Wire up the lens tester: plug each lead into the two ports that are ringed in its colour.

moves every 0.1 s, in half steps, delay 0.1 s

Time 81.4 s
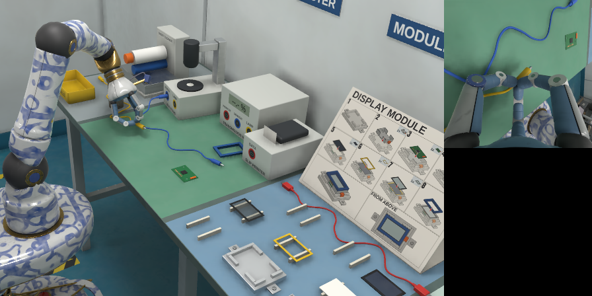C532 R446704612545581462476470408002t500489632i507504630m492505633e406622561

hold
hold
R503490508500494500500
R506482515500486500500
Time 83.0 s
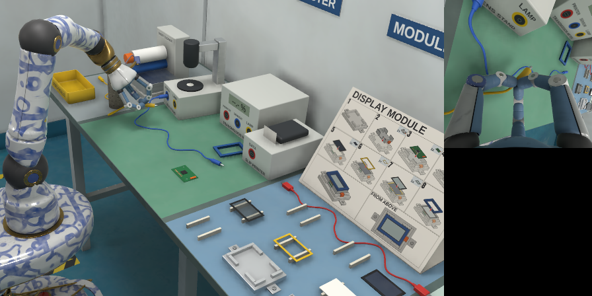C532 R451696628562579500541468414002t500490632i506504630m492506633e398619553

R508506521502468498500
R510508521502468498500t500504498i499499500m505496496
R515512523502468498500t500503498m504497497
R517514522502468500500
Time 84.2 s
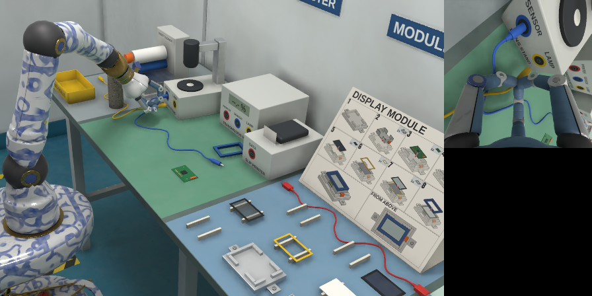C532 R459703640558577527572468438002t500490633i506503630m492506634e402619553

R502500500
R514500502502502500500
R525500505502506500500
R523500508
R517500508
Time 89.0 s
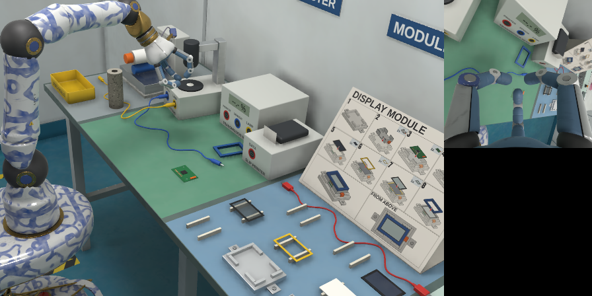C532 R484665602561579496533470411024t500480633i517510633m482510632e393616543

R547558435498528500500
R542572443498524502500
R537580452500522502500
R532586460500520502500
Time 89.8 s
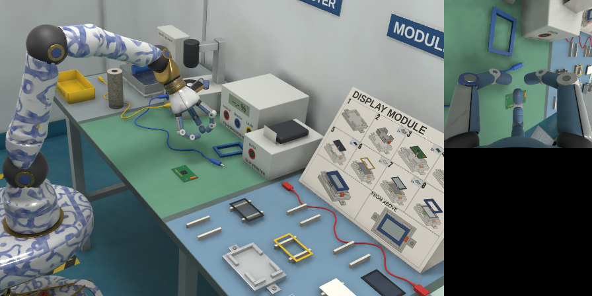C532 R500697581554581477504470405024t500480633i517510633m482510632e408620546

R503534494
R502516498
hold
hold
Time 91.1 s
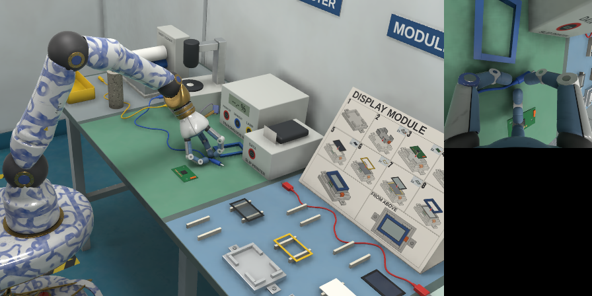C532 R507712577553581476502471404023t500481632i517510633m483510632e418623547

R500506498m504498500
R500506498t500504500i496497500m504498500
R500506500t500504500i496497500m504497500
R500508500i496497500m504497500
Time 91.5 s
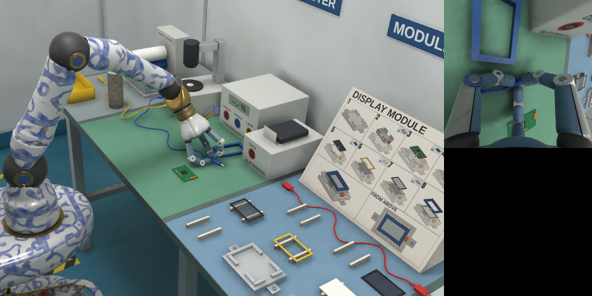C532 R507713577553581477502471404012t500487632i513507633m488508632e418623547

R500508498t500504501i499500500m504497500
Rt500504501m499500500
R502508500t500501499i496498498m502498498
Rt500502497i493496496m505496496
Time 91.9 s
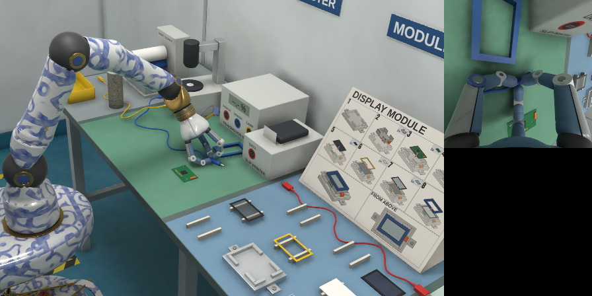C532 R507713577553581476502471404009t500490633i513508633m489508633e418623547

Rt500502498
R502500500
R500490500t500503498i495497499m506495496
R496476502
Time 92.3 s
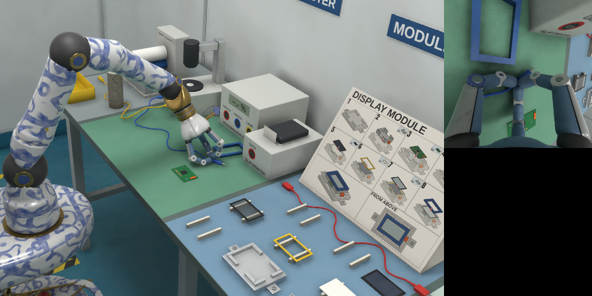C532 R507712577553581476502471404003t500490632i507504629m491506632e418623547

R492464505t500502499i499500501m503497498
R493464507
R493472507i500500501m504497498
R494484503t500503499
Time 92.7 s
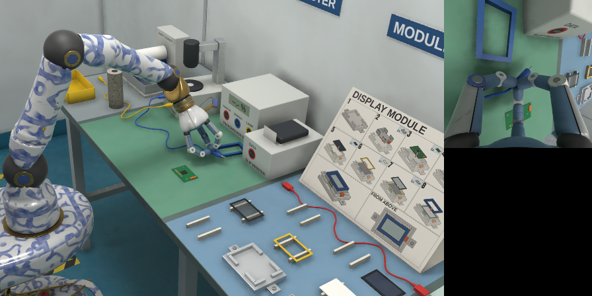C532 R505705578553581476502471404003t500490632i506504630m491506632e414621546

R498494500
hold
hold
R501492508500494498500
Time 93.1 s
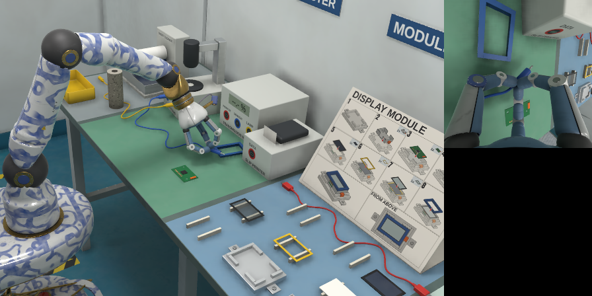C532 R505704578553581476502471404002t500490633i506504630m491506633e414621546

R502482516500488498500
R502478522498480498500
R503476526498474498500
R499478528500470498500
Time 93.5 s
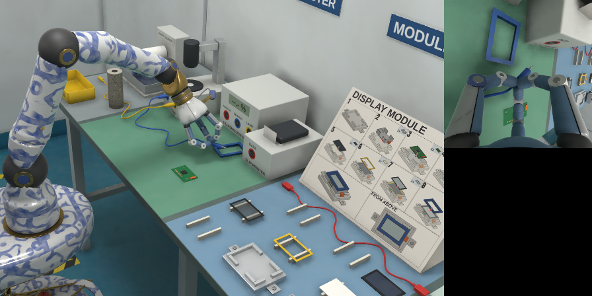C532 R506700583557580483515470406002t500490633i506504630m491506633e411620545

R499482528502468496500
R499486528500468496500
R499490526500468498500
R499492526500466498500
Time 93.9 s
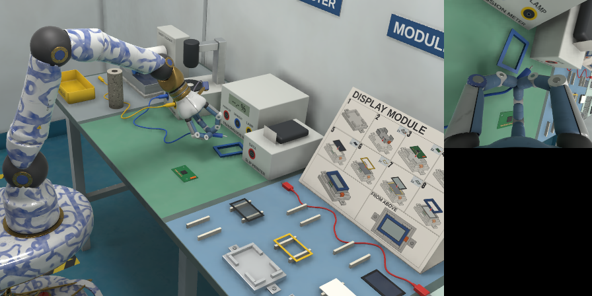C532 R506697590561579498537469412002t500490633i506504630m491506633e408619543

R501494524502468496500
R501500524502468498500
R501504526502468498500
R503506526502466498500
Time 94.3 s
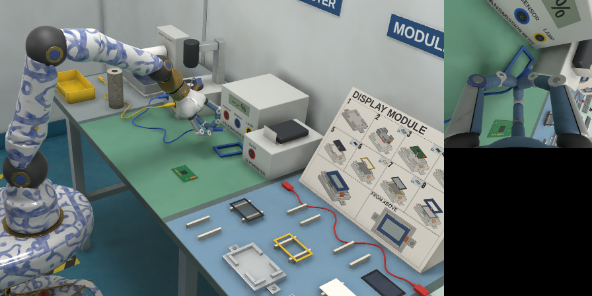C532 R506696596562577514557468424002t500490633i506504630m491506633e406618542

R503508526500466498500
R507512525502468498500
R509516527502468498500
R513516525502472498500e540512478
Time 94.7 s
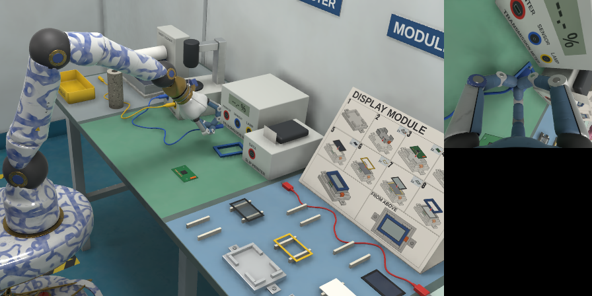C532 R507699602558576529573467440002t500490633i506504630m491506633e411620539

R513516525502478498500e543516473
R512516521502486498500t500504498i499499500m505496497e538514484
R512514517e528512497
R507510509
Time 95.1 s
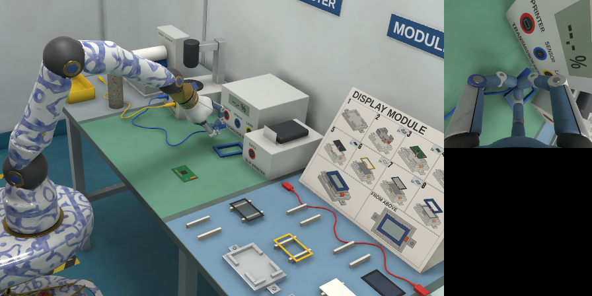C532 R510702607555575536579466449002t500490633i506503630m491506633e419623536

hold
R500498500
hold
R502500502
R509500509
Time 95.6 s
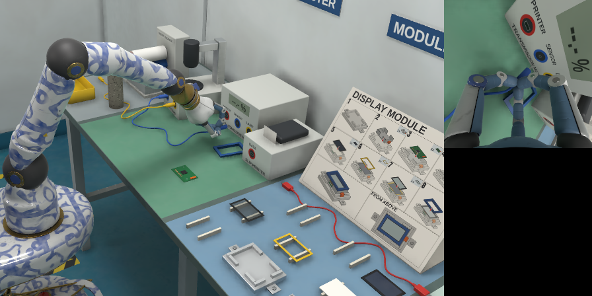C532 R510703608555575536579467448002t500490633i506503631m491506633e420623536

R518498514500500502500
R522498514
R522500514500500502500
R515500512
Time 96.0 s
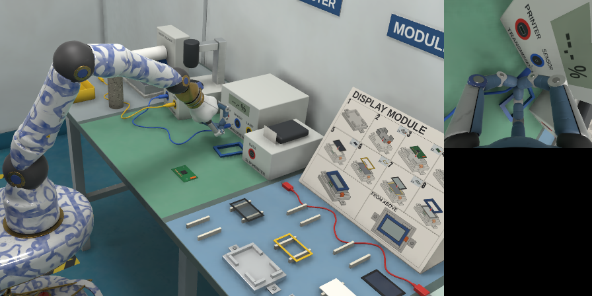C532 R514703611554576536579468449002t500490633i506503631m491506633e425626537

R513500509
R509498507
R509500505
hold
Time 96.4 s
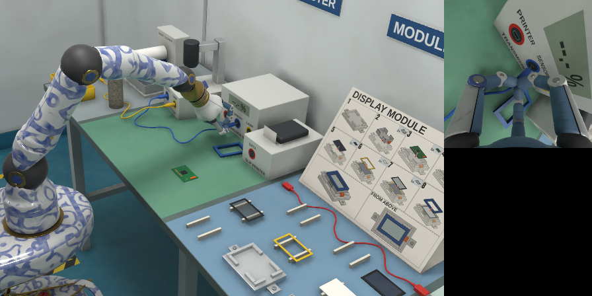C532 R517703612554576536580468449002t500490633i506503630m491506633e427627538

hold
Rt500505497i498499499m506496496
Rm506495495
Rm506496496
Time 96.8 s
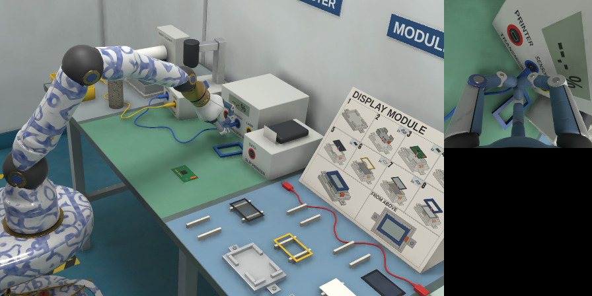C532 R517703612554576536579468448001t500490633i505503631m491506634e427627538

Ri497498499m507495495
Ri498499499m506496496
Ri497498499m507495495
Ri497498498
Rt500504497i499499499m505496496
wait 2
R507500505
R511500509
R513500511t500505497m506496496
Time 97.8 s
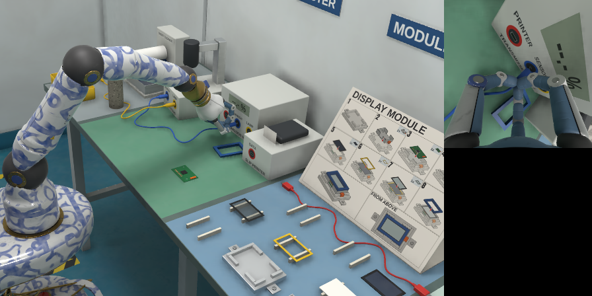C532 R518703613554576536579468448002t500490633i505503630m491506634e428628538

R515500510i498499499m507496495
R517500510t500506496i497498499m508496495
R517502510
R511500509
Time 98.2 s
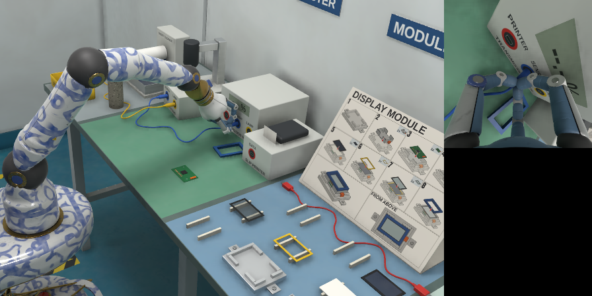C532 R519703614554576536580468449002t500489633i505502630m490505633e430629539

Ri498499499
R507502505
R502502502
R498502500
R494500497
